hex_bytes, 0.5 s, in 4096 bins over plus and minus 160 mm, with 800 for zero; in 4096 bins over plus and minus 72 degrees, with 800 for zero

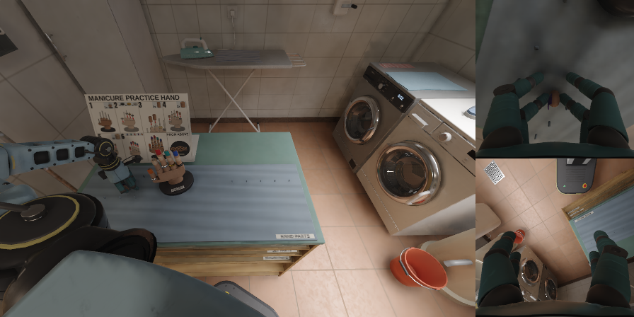R 347 176 54, 0 100 0, -88 0 48, 112, tips 19 -66 131, 19 66 131, -19 66 131, -19 -66 131. L -436 604 381, 0 100 0, 58 0 -81, 32, tips 19 24 131, 19 -24 131, -19 -15 130, -19 14 130. Base. Head 29 49. Camera 632, 0 75 66, 100 0 0

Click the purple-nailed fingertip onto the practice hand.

8008008008008008000008008008008008008008008008008008008008657FA5D17FB80468EB70800800800800800800800800800800800800800800800800800
